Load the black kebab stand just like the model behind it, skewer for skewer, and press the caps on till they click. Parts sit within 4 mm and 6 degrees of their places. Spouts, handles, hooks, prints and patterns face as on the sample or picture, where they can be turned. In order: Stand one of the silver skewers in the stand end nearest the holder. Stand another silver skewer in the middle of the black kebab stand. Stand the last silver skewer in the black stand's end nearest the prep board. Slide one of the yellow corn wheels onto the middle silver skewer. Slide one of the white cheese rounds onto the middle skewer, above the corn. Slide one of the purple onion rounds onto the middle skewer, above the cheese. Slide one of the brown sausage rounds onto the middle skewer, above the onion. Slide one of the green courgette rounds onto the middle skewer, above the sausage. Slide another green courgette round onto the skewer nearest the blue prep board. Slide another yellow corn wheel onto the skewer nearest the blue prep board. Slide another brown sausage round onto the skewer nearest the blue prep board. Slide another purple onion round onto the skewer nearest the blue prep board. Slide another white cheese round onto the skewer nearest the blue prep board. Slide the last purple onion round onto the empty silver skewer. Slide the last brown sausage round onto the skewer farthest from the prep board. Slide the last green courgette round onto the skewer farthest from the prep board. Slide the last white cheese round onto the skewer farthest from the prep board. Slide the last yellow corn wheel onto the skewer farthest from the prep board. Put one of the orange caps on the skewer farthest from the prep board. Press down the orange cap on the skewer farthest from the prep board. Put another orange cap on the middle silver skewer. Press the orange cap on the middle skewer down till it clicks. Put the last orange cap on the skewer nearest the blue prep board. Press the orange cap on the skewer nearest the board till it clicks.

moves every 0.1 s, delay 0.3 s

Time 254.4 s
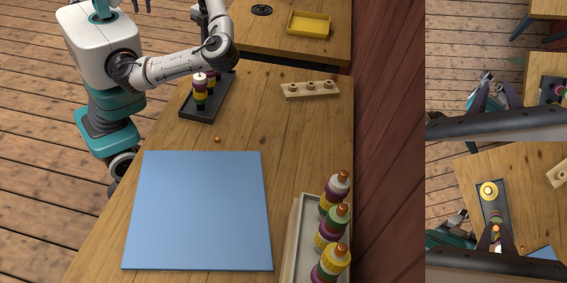C547 R496671518500600500577500437021e504623446 L427661586501600500600499490040e370614632

R500504500
R500508500500500500515
R500506500
hold
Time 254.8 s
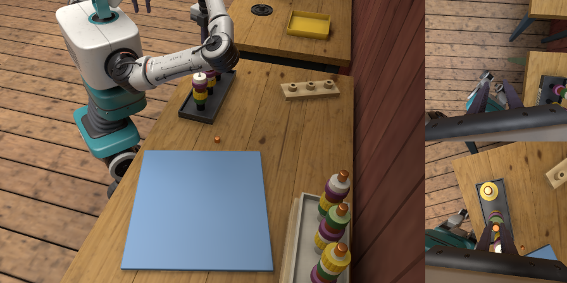C547 R496671518500600500578500437021e504623446 L427661586501600500600499490040e370614632

hold
R500498500
R500489499
R500480496500501500500
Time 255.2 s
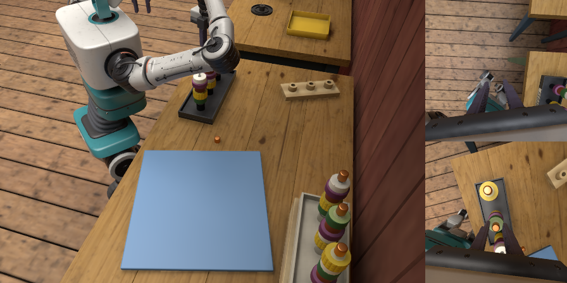C547 R496673518500600500577500437036e504624446 L427661586501600500600499490040e370614632

R504481480500504500500
R509488461500508500500
R512497450500510500500e489513455
R512506447500510500500e486518453
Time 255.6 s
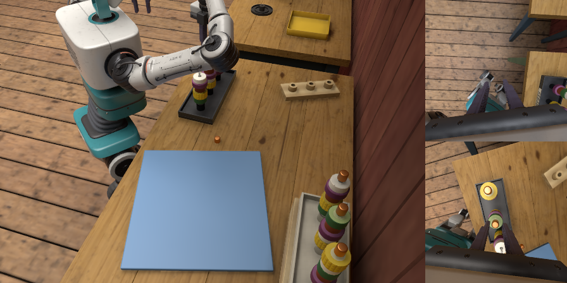C547 R496668516500600500577500436036e504623446 L427662586501600500600499490040e370614632

R511514450499509500500e486525456
R510522454499509500500e484528460
R509534462499507500500e483528465
R507543470499505500500
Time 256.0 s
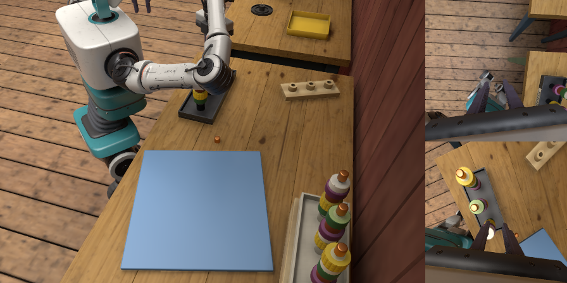C547 R501668495500600501567501425036e499628428 L427661586501600500600499490040e370614632

R505548477499505500500
R505549479499504500500
R505549480500504500500
R503545477500504500500
